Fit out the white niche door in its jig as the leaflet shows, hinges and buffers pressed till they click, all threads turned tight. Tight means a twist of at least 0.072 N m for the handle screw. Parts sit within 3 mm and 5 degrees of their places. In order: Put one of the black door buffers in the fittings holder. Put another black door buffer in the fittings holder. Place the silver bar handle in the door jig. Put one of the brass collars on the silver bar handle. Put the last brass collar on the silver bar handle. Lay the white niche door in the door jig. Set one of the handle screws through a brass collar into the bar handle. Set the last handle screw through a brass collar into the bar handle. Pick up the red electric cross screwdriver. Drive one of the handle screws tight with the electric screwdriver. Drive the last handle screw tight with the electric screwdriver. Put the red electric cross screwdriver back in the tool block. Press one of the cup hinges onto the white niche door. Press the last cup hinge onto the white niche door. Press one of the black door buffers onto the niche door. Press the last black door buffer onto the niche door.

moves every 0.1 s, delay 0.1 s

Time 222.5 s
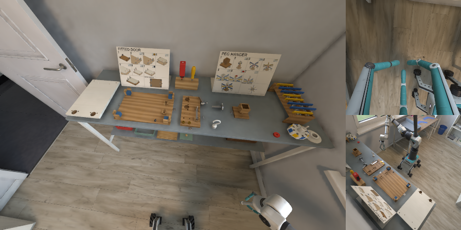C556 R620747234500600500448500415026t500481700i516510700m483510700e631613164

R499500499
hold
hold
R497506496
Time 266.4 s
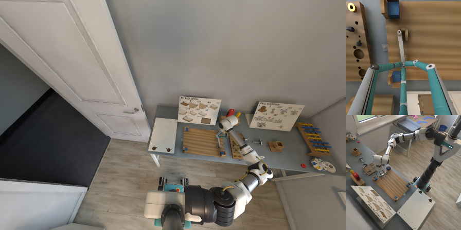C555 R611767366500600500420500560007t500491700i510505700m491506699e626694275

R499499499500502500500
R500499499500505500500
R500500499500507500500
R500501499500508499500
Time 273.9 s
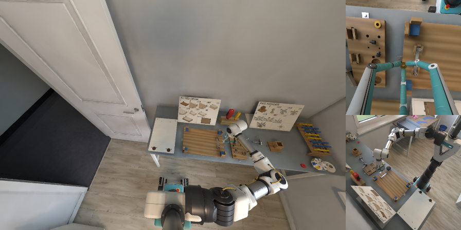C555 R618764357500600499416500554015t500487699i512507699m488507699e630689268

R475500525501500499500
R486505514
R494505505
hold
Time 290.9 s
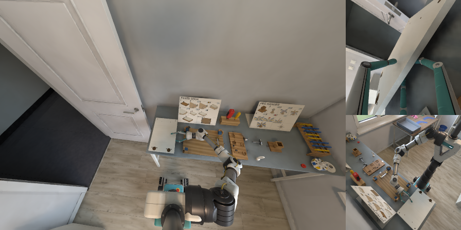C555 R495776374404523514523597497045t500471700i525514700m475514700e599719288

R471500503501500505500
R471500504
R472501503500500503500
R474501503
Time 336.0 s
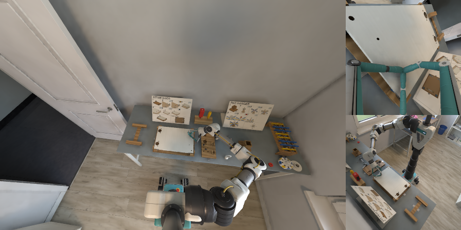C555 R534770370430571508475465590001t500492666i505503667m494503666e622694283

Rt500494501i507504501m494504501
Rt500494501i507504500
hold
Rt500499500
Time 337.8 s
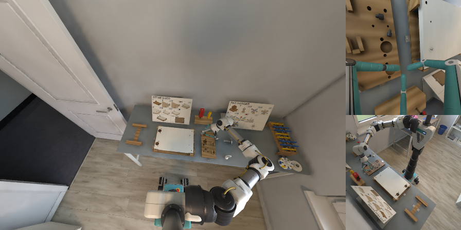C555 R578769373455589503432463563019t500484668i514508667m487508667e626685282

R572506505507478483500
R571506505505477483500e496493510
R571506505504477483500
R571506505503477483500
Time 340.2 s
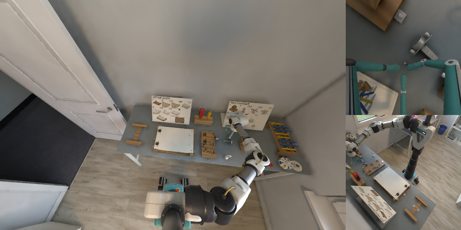C555 R643783375500600500400500503019t500484668i514508667m487508667e623686287

R501515495
hold
hold
hold
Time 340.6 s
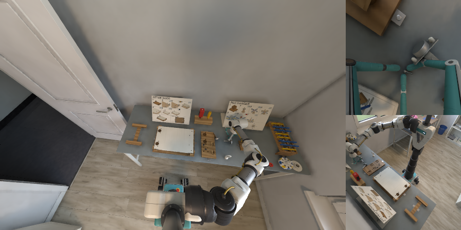C555 R644789373500600500400500505019t500484668i514508667m487508667e622687287

hold
Rt500505500i496498500m504497500
hold
Rt500505500i496498500m504497500
Rt500505500i496497500m504498500
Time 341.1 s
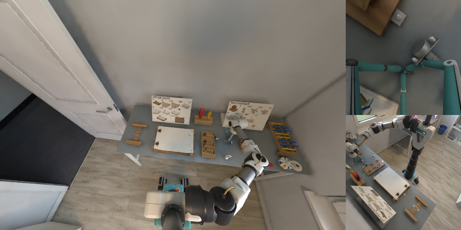C555 R644789373500600500400500505011t500489668i511507667m490506667e622687287

Rt500505500i496497500m504498500
Rt500505500i501500500m500501500
R499499498t500502500i499500500m501500500
Rt500500499i497499499m503499498
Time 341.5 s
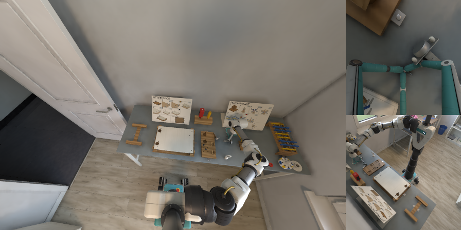C555 R644789373500600500400500505005t500495668i510505668m491505668e622687287

hold
R499499499i497499499
hold
hold
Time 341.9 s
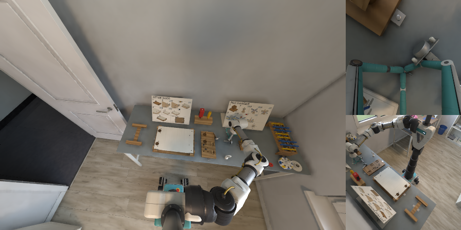C555 R644789373500600500400500505004t500494667i509504667m492504667e622687287

R498499499
hold
hold
hold
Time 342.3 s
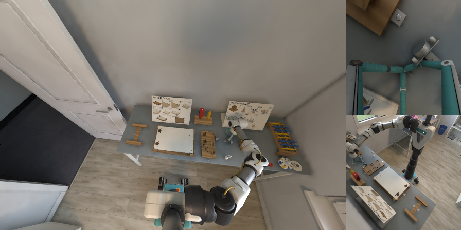C555 R644789373500600500400500505004t500494667i509504667m492504667e622688287

R498490498
R496482498501498499500
R488474496504494499500
R476471492507489499500
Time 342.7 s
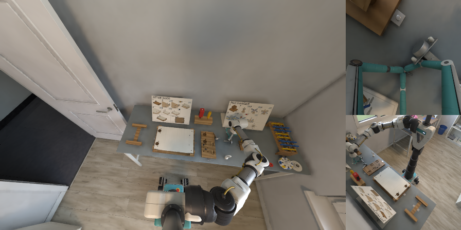C555 R643786373500600501400500503004t500494667i509504667m491504667e624686284

R460475488511483498500
R447480485515477498500
R435485482518472498500
R428485481520468497500
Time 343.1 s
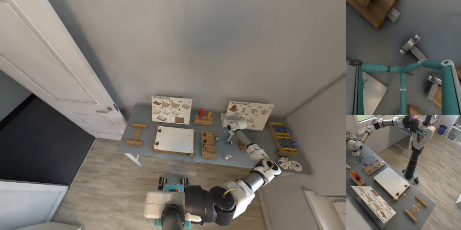C555 R631779371502599514401504483004t500494667i509504667m491504667e633681269

R423485480521466496500
R421485480522466494500
R421486480522467491500
R421486480523468489500
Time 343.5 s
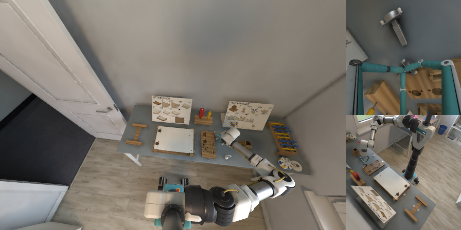C555 R610774368499594535413516454004t500494667i509504667m491504667e637678259

R420486480523469487500
R420486480524469486500
R421486480524470484500e496517495
R422487481524472482500
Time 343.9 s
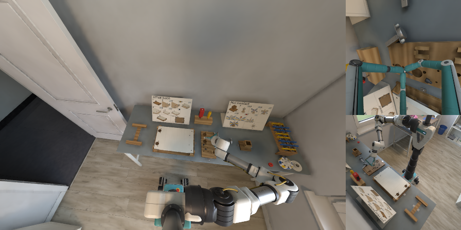C555 R581769362495581559442546433004t500494667i509504667m491504667e637682252

R422486482525474479500
R422487482525476478500
R426487483525479478500
R433488485523481480500
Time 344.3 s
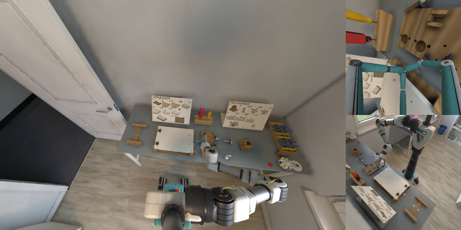C555 R555764358492564577477574437004t500494667i509504667m491504667e632696256

R444490488519484483500
R456494490515487486500
R471501493510492491500
R484508496506496495500
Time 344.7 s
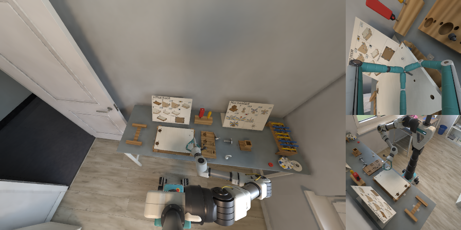C555 R537760354488548587503588452004t500494667i509504667m491504667e625707259

R493509498503498498500
hold
hold
hold
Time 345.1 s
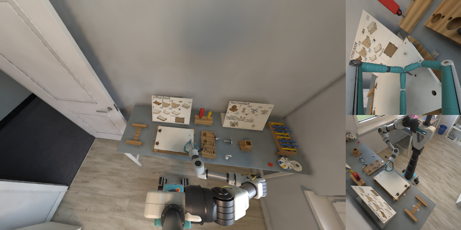C555 R535763354488545588507589455004t500494667i509504667m491504667e624709259

hold
hold
hold
R499499500
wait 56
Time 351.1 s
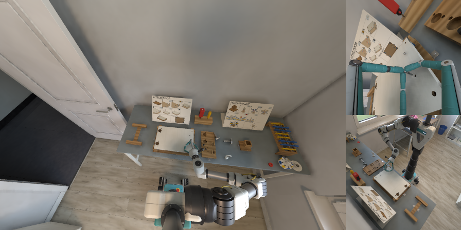C555 R535763354487545588506589455004t500494667i509504667m491504667e624709259

R500500499
R501502498
R501503497
R501503497
R499503498
R498503500
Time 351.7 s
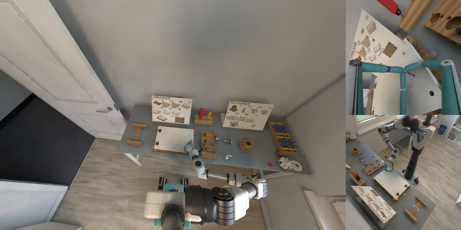C555 R535764354487545588506589455004t500494667i509504667m491504667e624709258

hold
R497501501
R497501500
hold
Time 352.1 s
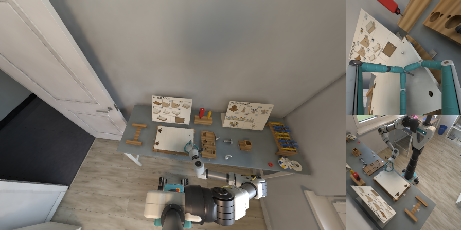C555 R535765354487545588506589455004t500494667i509504667m491504667e624710259

hold
R499500499
R500500499
R500500499
hold
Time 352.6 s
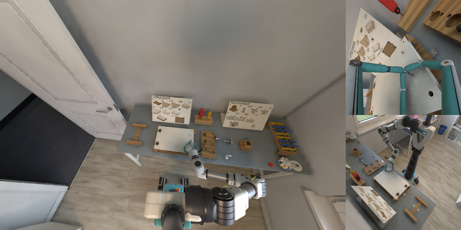C555 R535766354487545588506589455004t500494667i509504667m491504667e624710258

R499499498499500500500
R499499497496500499500
R499499496493500499500
R499498495491500498500e505489506
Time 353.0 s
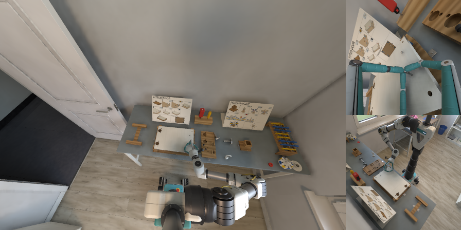C555 R535766354487547587507588453004t500494667i509504667m491504667e624709259

R500499495490500498500
R500499495489500498500
R499501496488500498500
R499502497487500498500
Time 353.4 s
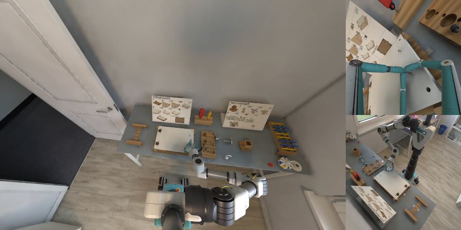C555 R535767352488557581508582443004t500494667i509504667m491504667e625707262

R499502499487500498500
R498502499489500498500
R498501499492500499500
R498501498495500499500
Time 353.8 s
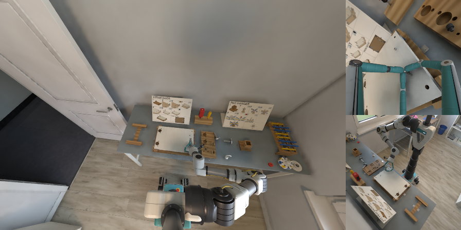C555 R535769351490568572510573433004t500494667i509504667m491504667e624705265

hold
hold
R499499499
hold
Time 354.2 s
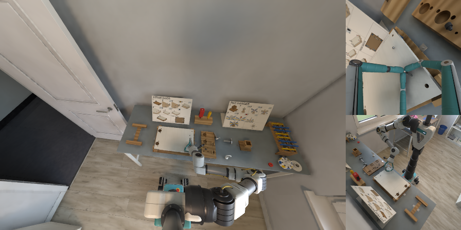C555 R535770351490571570510571430004t500494667i509504667m491504667e624705266

hold
Ri498500499m502500499
Rt500496500i500501499m500502499
Rt500492501i503503500m497503500
Rt500492501i503503500m496503500
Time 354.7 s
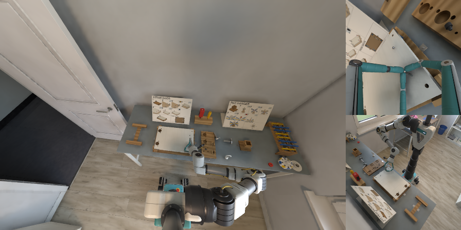C555 R535770351490571570510571430007t500492667i510505667m491505667e624705266

Ri503502500
Rm498501500
hold
hold
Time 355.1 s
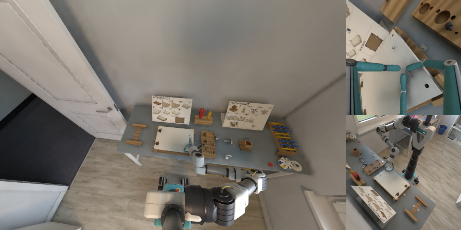C555 R535770351490571570510571430017t500485668i513507667m487507667e624705266

R499491499
R499484499499500500500t500499500i501501500m499501500
R498481499495500499500
R497484499489499497500
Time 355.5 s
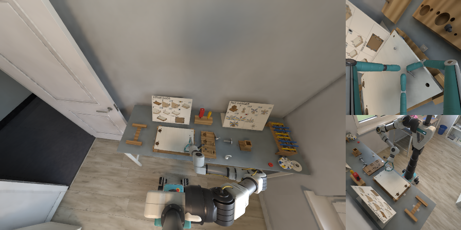C555 R535767351490571570510570430018t500485668i514508667m487508667e625704266

R496487498482498496500
R494490497476497494500
R493491496470496493500
R492491495465496492500
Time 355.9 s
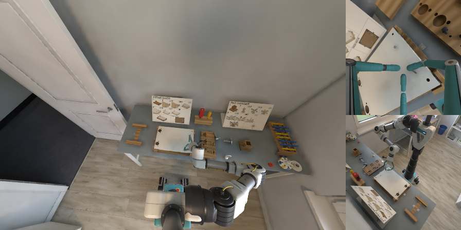C555 R534764349493586550516550415019t500484668i514508667m486508667e622699278

R492491495465495493500
R492491494467495494500
R493494494472496495500
R494496494477497496500
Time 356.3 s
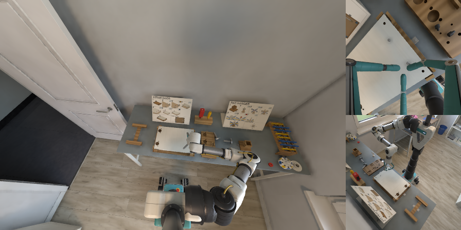C555 R533763345498599515523515404019t500484668i514508667m486508667e615693294

R496502496484498498500
R497507497491499499500
R499507498
R499504498
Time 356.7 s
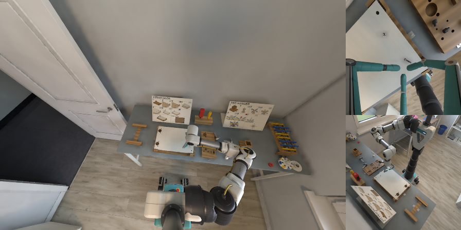C555 R532764343500600500525500403019t500484668i514508667m486508667e612692298

hold
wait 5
R498500499
hold
hold
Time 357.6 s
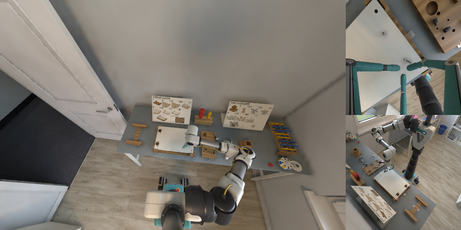C555 R532765343500600500525500403019t500484668i514508667m486508667e612693298

R499499499
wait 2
R503505502
R507511506500499499500
R509519509
R508522508
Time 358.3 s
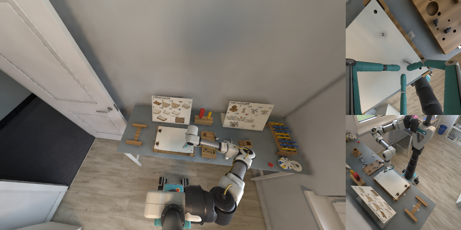C555 R534767345500600500525500403019t500484668i514508667m486508667e612693298

R505520505500499500500
R502514502
R500508500
hold
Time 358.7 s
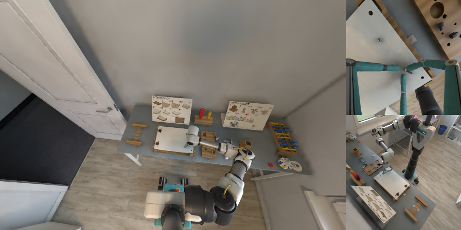C555 R536774347500600500526500403019t500484668i514508667m486508667e612695297

hold
hold
hold
hold
